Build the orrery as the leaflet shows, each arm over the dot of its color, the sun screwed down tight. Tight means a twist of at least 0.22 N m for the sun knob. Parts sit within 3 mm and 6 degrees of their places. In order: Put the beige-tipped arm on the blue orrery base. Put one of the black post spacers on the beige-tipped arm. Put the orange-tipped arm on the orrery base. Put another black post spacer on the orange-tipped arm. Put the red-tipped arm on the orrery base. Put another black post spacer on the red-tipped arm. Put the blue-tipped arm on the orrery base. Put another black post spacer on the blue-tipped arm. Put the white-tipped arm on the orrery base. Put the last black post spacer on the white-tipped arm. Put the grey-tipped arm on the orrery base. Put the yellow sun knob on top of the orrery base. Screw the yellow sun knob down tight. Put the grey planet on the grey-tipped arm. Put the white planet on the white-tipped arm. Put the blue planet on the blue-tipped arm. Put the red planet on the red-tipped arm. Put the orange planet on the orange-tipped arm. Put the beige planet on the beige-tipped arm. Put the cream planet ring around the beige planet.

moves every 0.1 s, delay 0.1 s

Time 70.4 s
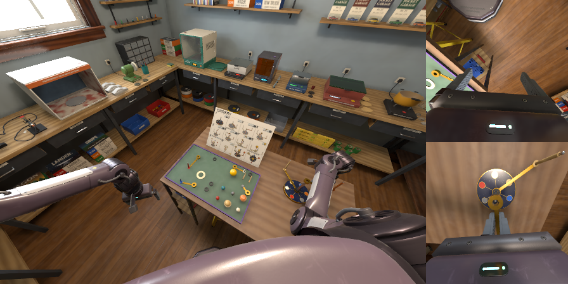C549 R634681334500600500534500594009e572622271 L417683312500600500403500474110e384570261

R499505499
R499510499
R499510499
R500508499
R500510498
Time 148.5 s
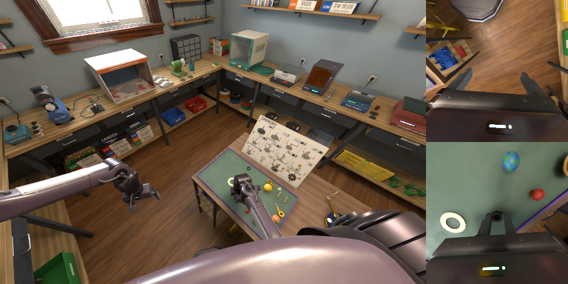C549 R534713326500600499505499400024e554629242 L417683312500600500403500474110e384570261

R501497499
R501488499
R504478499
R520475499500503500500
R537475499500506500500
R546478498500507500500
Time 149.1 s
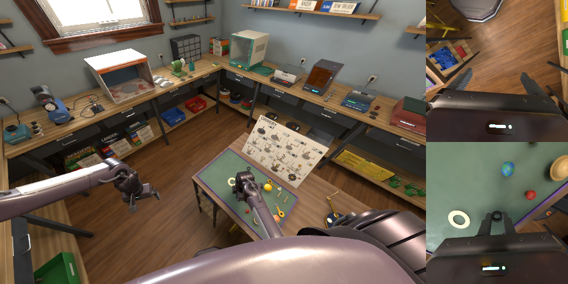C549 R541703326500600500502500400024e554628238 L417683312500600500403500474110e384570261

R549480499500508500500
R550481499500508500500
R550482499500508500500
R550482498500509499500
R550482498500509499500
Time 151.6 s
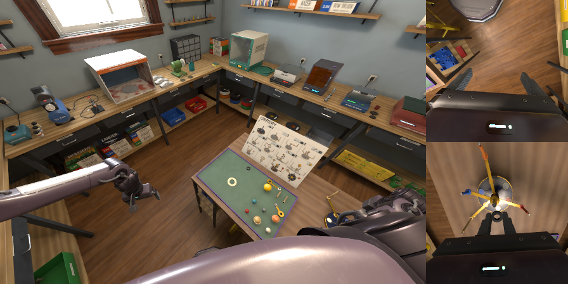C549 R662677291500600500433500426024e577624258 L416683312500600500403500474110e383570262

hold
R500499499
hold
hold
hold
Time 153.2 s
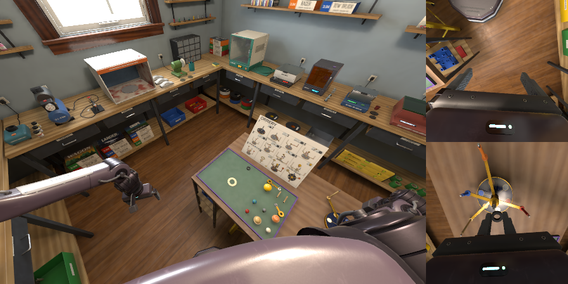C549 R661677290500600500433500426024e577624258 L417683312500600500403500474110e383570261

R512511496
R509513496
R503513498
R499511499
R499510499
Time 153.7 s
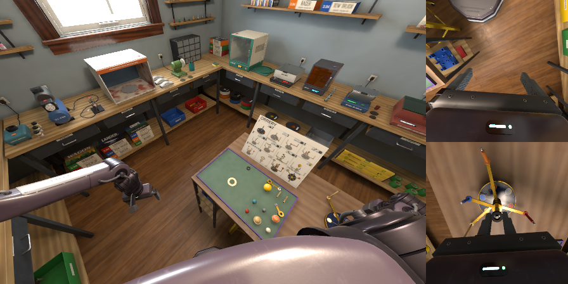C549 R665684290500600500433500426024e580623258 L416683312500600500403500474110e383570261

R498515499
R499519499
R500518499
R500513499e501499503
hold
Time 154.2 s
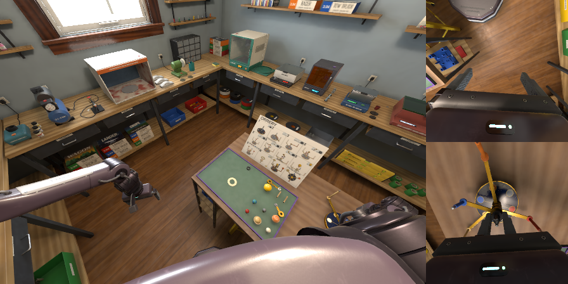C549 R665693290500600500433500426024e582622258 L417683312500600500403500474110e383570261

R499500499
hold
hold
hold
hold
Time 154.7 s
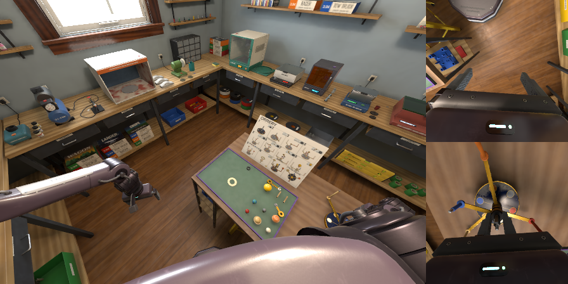C549 R665693290500600500433500426024e582622258 L417683312500600500403500474110e384570261

hold
R500500499
hold
hold
R500499499500500500514
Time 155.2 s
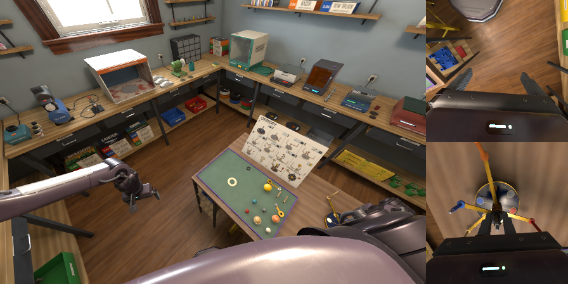C549 R665693290500600500433500426024e582622258 L417683312500600500403500474110e384570262

R500499499500500500513
hold
hold
hold
R499499499
R499497499
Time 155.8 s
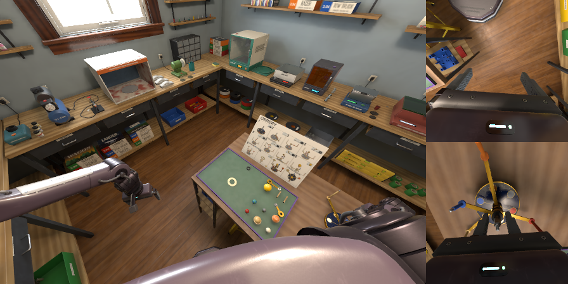C549 R665693290500600500433500426037e582622258 L417683312500600500403500474110e383570261

R499488499
R499476500500500500503
R495467503500498500500
R489464507500495500500
R478478516500489500500
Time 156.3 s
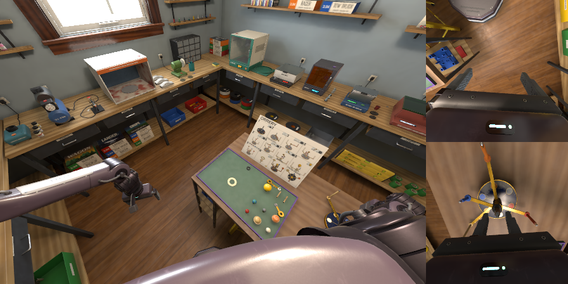C549 R663680292500600500436500423040e579623258 L416683312500600500403500474110e383570262

R469494524500484501500
R465503527500482501500
R467504527500482500500
R469505525500482500500
R470505523500482501500
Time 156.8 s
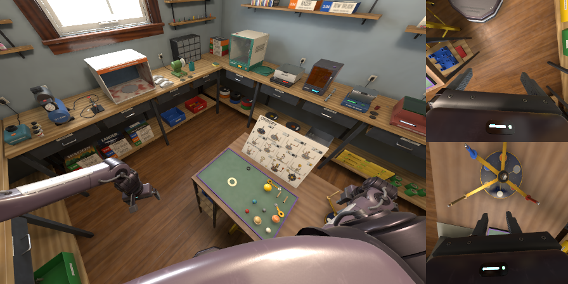C549 R644681307500600499467499405040e569626258 L417683312500600500403500474110e384570261

R471504522501482501500
R471504522501482500500
R472505522500482500500
R472505521500482500500
R473505521501482500500
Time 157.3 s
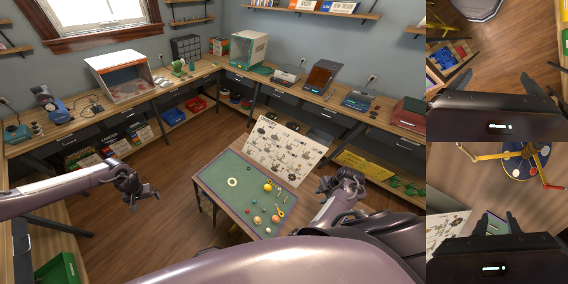C549 R629684320501600499502499400040e564627258 L417683312500600500403500474110e384570261

R472505521501482501500
R472505522500482501500
R473504522500482500500
R473504522500482500500
R472505522501482500500
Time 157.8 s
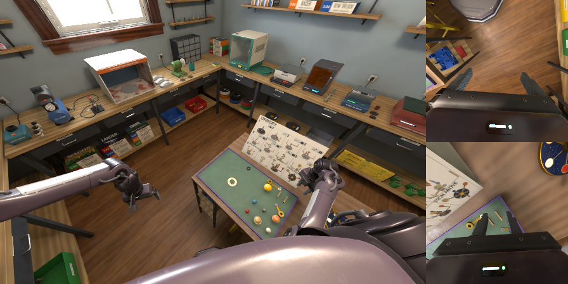C549 R615687331500600499533499406040e563627260 L417683312500600500403500474110e384570261

R471505523501482500500
R469506524500482501500
R469508525500482501500
R469510525501482500500
R470513524501484500500e503497512
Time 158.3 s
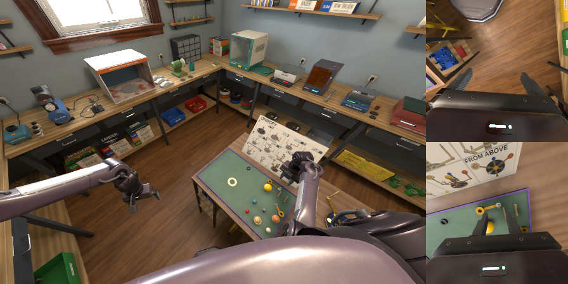C549 R599691345500600500563499423040e564626264 L417683312500600500403500474110e384570261

R472516522500486501500e502496514
R480516515500491500500e504496513
R490513507e505497508
R496508502
hold
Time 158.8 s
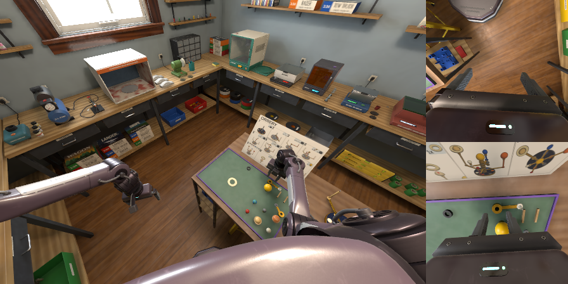C549 R590699353500600499573499432040e566625269 L417683312500600500403500474110e384570261

R499499499
hold
hold
hold
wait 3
R500510497
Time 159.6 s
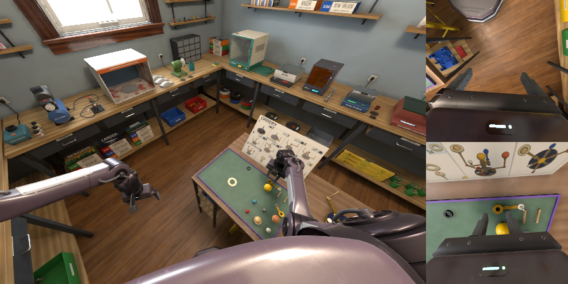C549 R589699353500600499573499432040e566625269 L417683312500600500403500474110e384570261

R500520496
R501523497
R500520499
R500515499
R500510499
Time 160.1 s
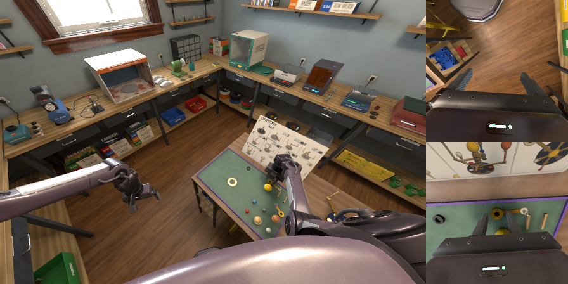C549 R589710352500600499573499432040e568623271 L417683312500600500403500474110e384570261

hold
R500500498
hold
R499499499501500500460
hold
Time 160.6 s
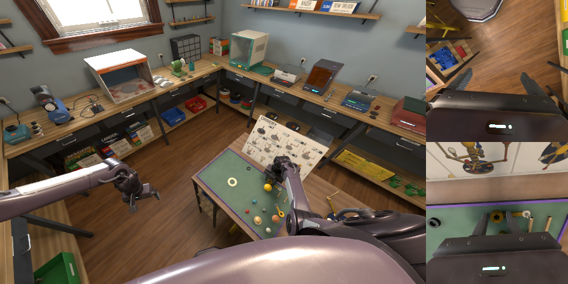C549 R589712352500600500573500432040e569623271 L417683312500600500403500474110e384570261

hold
hold
hold
hold
hold
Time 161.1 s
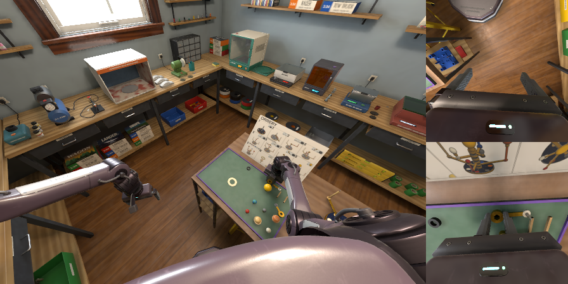C549 R589712352500600500573500432027e569623271 L417683312500600500403500474110e384570261

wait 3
R501488499500501501500
R503476497500504501500
R514473488500516500500
R525475478499528500500
R530479474499534500500
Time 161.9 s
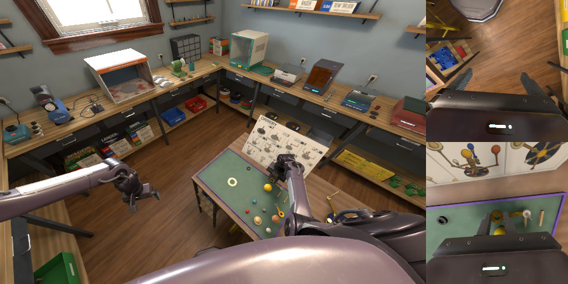C549 R594702349500600500561500420027e566626265 L417683312500600500403500474110e384570261

R531482475500535500500
R530484476500535499500
R529486476499535499500
R528486477499536500500
R527486478500536500500
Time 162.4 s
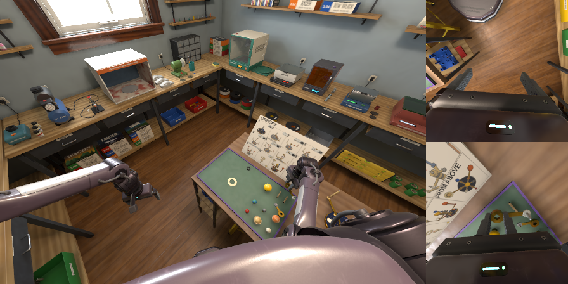C549 R612693334500600500490500401027e562627260 L417683312500600500403500474110e384570261

R527487478500535500500
R527487478499535500500
R527487479499535500500
R527487478499535500500
R527487478500535499500
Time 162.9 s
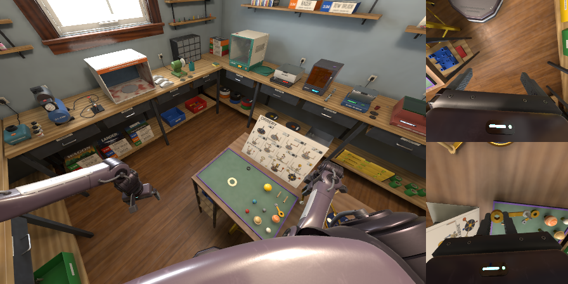C549 R625687324499600500434499425027e563627259 L417683312500600500403500474110e384570261

R527486478500535499500
R527486478499535500500
R527487477499535500500
R528487477500535500500
R529487476500535500500
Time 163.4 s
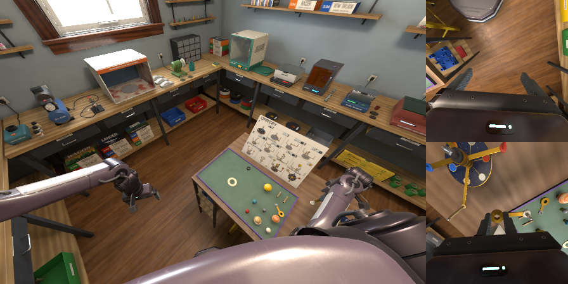C549 R642679311500600500400500490027e568626259 L417683312500600500403500474110e384570261

R530487475499535500500
R532488474499535500500
R532491473500533500500e524491503
R531494474500529499500
R522502481499518499500
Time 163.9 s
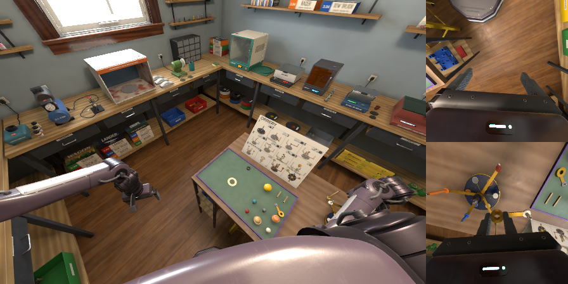C549 R658674298499600500412499547027e580623260 L417683312500600500403500474110e384570261

R512507489
R505505495500501499500
R501501497
R499500498
hold
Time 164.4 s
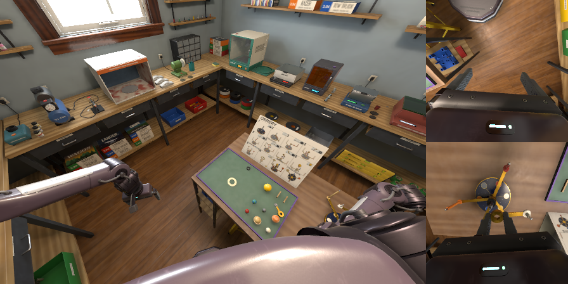C549 R663676294500600500418500557027e581622261 L416683312500600500403500474110e383570261

hold
hold
hold
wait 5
R502501493
R504504487
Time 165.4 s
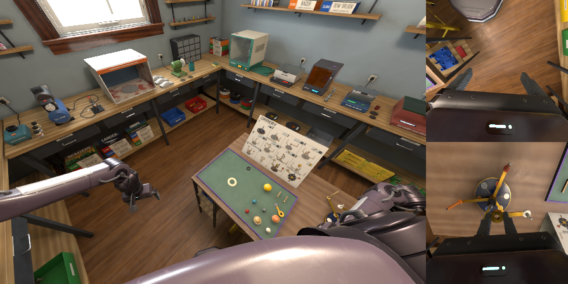C549 R663677294500600500418500557027e581622261 L417683312500600500403500474110e383570261

R504506487500499500500
R502506491
R500503495
hold
hold
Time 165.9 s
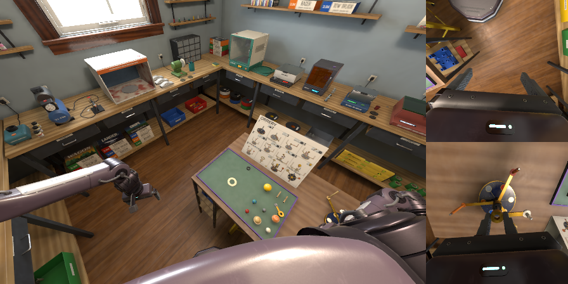C549 R665679290500600500417500556027e581622261 L416683312500600500403500474110e383570261

hold
R500505499
R500511499
R499510499
R500508499
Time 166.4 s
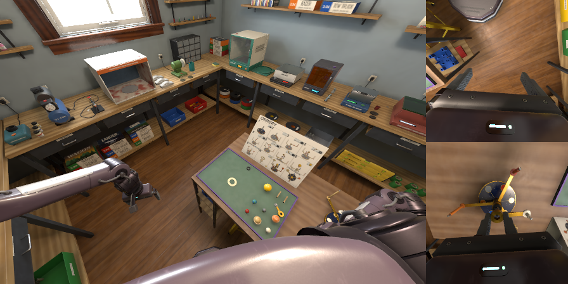C549 R665683290500600499417500556027e581622262 L417683312500600500403500474110e383570261

R499512499
R499516499501500500500
R499515499
R500510499
R500504499
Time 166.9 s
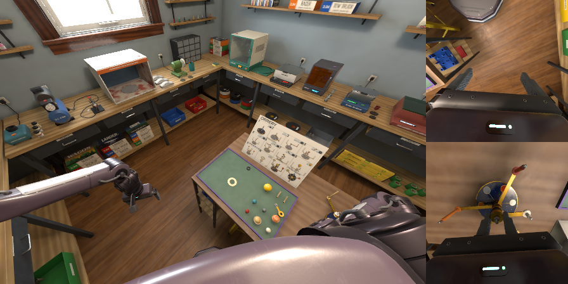C549 R665690290500600500417500556027e581621264 L417683312500600500403500474110e383570261

R499500499
hold
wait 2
R500500499500500500514
R500500499500500500512
hold
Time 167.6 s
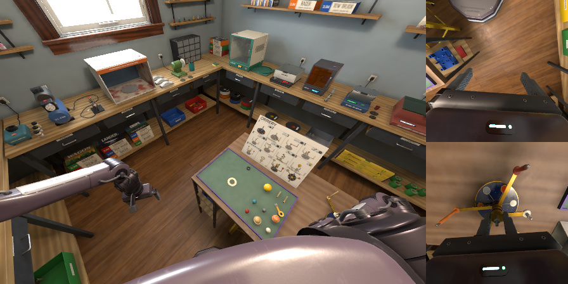C549 R665691290500600500417500556027e582621264 L417683312500600500403500474110e384570262

hold
hold
hold
R499492498
R499481499
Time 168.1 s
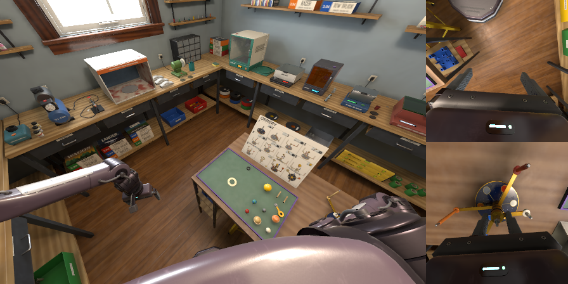C549 R665691290500600500417500556039e581621264 L417683312500600500403500474110e383570261

R497470501500497500500
R493461503499492501500
R484463512497484502500
R472475523496477502500
R463489530496473502500
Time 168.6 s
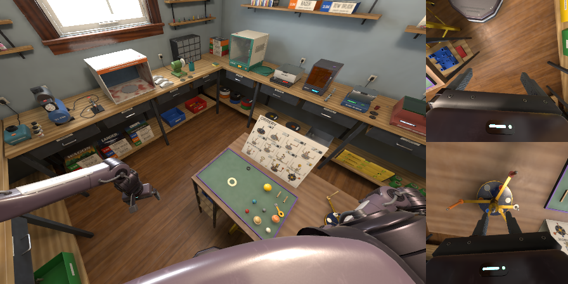C549 R660674294499600497409500540039e580623258 L416683312500600500403500474110e383570262

R460498532495470502500
R460503532495469501500
R461505532495468500500
R461507531495467500500
R461507531495467499500
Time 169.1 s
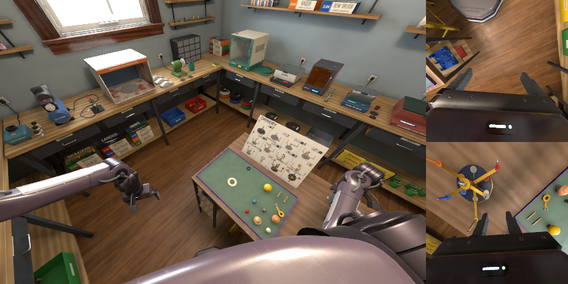C549 R639674312503599486402500483039e574625255 L417683312500600500403500474110e384570261

R462507531495467498500
R462508531496466498500
R462508531496466497500
R463507531497466496500
R464507531497466496500
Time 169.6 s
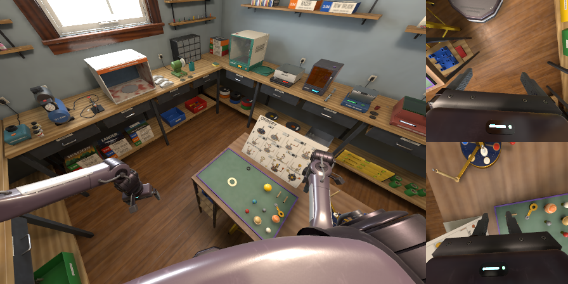C549 R618679330518597483432500426039e574625255 L417683312500600500403500474110e384570261

R463507531498466496500
R463507531499466495500
R463507531499466495500
R462507532500466495500
R461507533501466495500
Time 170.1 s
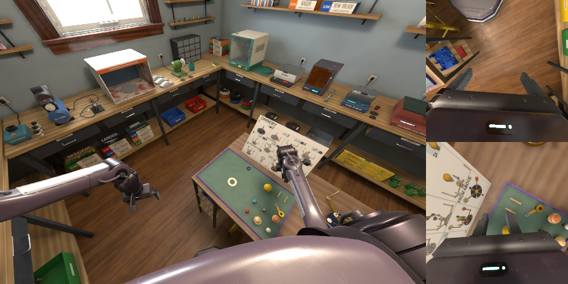C549 R597684348535594496492499400039e579623260 L417683312500600500403500474110e384570261

R461508533502467495500e506494518
R461508533502467495500e504494520
R462509533503469495500e502493523
R462510534504470496500
R464513532504473497500
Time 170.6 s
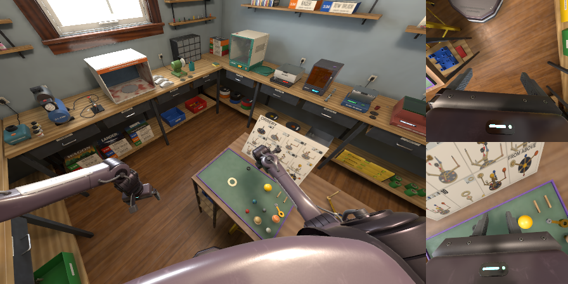C549 R573690368538589525556499417039e581619270 L417683312500600500403500474110e384570261

R467516528503478498500
R475516522503485499500
R485514513502493500500
R494510506
R498504502
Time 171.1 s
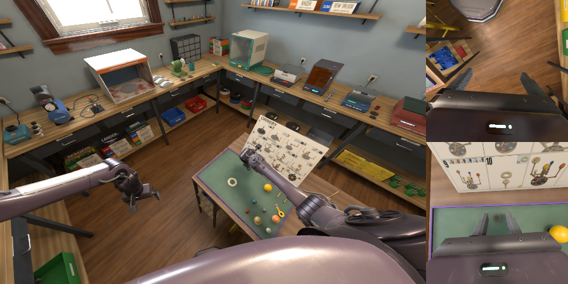C549 R562698378533587536574499433039e577617280 L417683312500600500403500474110e384570261

R500500500
hold
hold
hold
hold
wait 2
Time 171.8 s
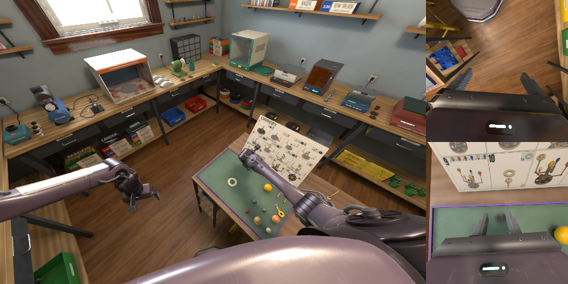C549 R561699378533587537574500433039e576617280 L417683312500600500403500474110e384570261

hold
R501509498
R502520498
R502523499
R501520499
R499515498
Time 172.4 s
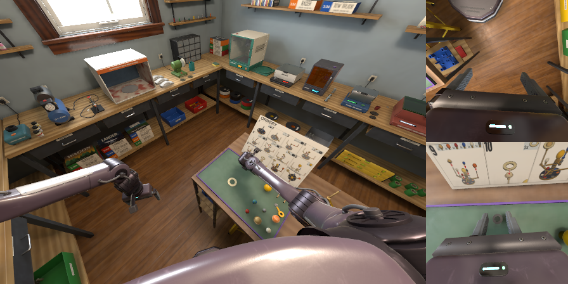C549 R562708378533587537574500433039e572617283 L417683312500600500403500474110e384570261

R500509499
R500504499
hold
hold
R501499499500500500461
hold
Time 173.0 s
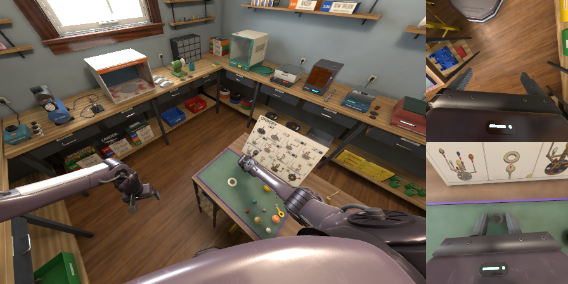C549 R562711378533587537574500433039e570617284 L417683312500600500403500474110e384570261

R500498499
hold
hold
hold
R500498499
R500489499
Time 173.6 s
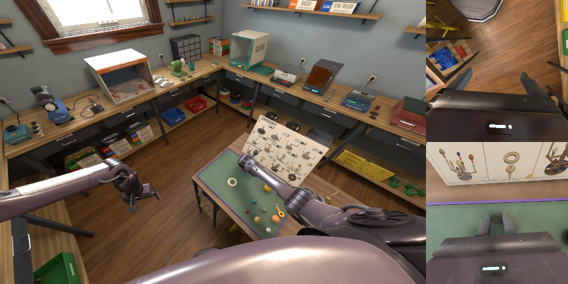C549 R562711378533587537574500433024e571617284 L417683312500600500403500474110e384570261

R503477497500501500500
R514470492500505500500
R527468487500510500500
R535468483500513500500e517503480
R537469481500514500500
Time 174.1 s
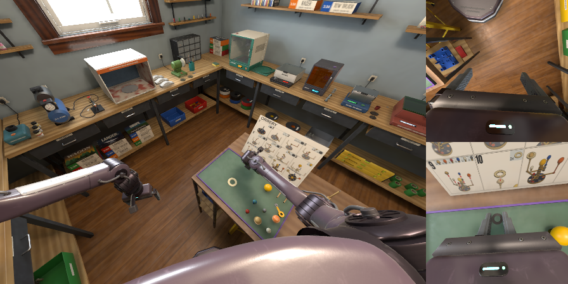C549 R570697374536587533567500426024e581618275 L417683312500600500403500474110e384570261

R538470481500515500500
R539470482499516499500
R539471481499517499500
R538472481500516500500
R536473481500513500500
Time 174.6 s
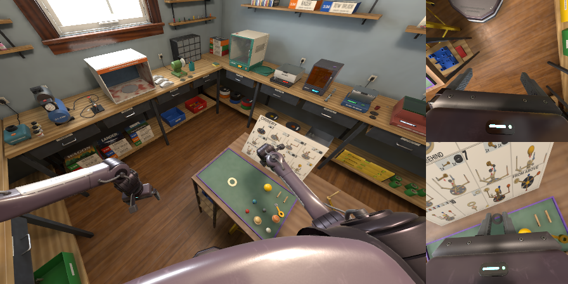C549 R590681365545587521543500410024e587618264 L417683312500600500403500474110e384570261

R532475483500511499500
R525481487500507499500
R517487492500503500500
R508494496
hold
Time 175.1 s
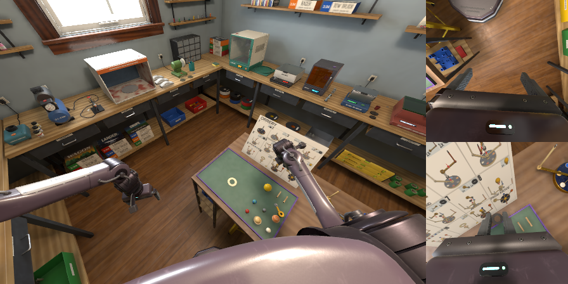C549 R604671358547587515530501405024e588619260 L417683312500600500403500474110e384570261

hold
B500500496
R500499498500501500500 B500500486
R500499498 B500500472
R500499499500500500500 B500500458
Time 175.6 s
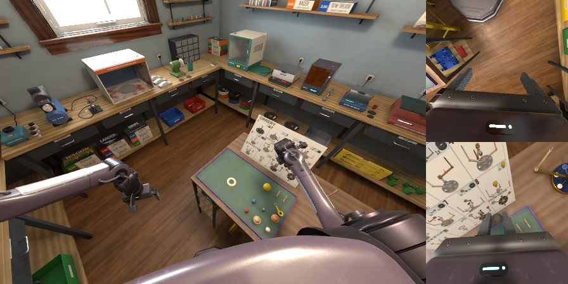C549 R604671358547587514529500404024e589619260 L417683312500600500403500474110e384570261

B500500446
B500500437
B500500432
B500500429
R500499498 B499500429
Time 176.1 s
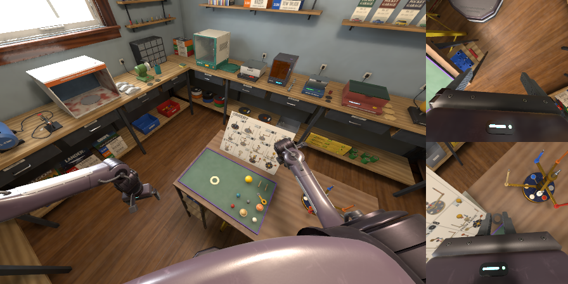C549 R604671358547587514529500404024e590619257 L417683312500600500403500474110e385570264

B499501434
B500501441
B500500450
B500500462
B500500476
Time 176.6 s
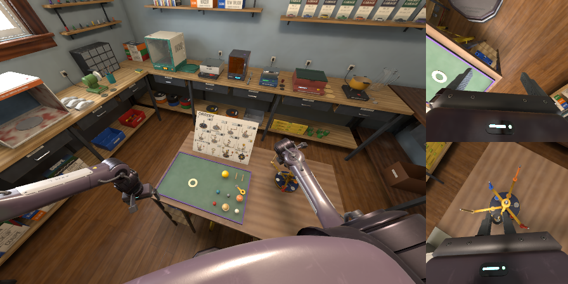C549 R604671358547587515529500404024e588619259 L417683312500600500403500474110e383570261

hold
hold
hold
hold
hold
